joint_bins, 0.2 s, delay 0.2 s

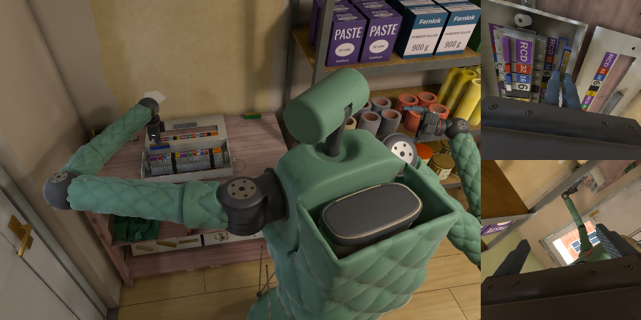R joints -48 29 68 133 -30 76 -133, 281 -516 272, 50 86 5, -31 23 -92, 110. L joints 84 62 -91 106 84 -80 120, 762 376 96, 8 -4 -100, 97 -24 9, 7. Torso joints 695. Base. Camera -461 454 1139, 66 -26 -71, -38 -92 -2

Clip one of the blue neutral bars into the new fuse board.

128 128 128 128 128 128 128 255 127 128 124 127 126 132 128 0 128 128 128 128
